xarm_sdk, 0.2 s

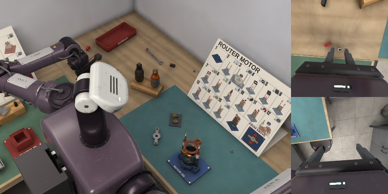R 368 -490 339, 0 0 -100, 0 -100 0, 110. L 296 500 51, 26 1 -97, 5 -100 0, 32. Base. Camera -169 -537 1269, 38 53 -75, 81 -59 0
right.set_servo_cartesian([367.6, -490.3, 338.5, -179.9, 0.1, 0.0])
right.set_gripper_position(850)
left.set_servo_cartesian([295.6, 500.2, 51.2, 179.9, -15.0, 2.7])
left.set_gripper_position(251)
base.move(0.0, 0.0, 0.0)

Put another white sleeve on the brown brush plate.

right.set_servo_cartesian([367.8, -490.3, 338.5, -179.9, 0.0, 0.0])
left.set_servo_cartesian([296.7, 499.1, 40.6, 179.9, -15.0, 2.7])
base.move(-0.2, -0.2, 0.0)
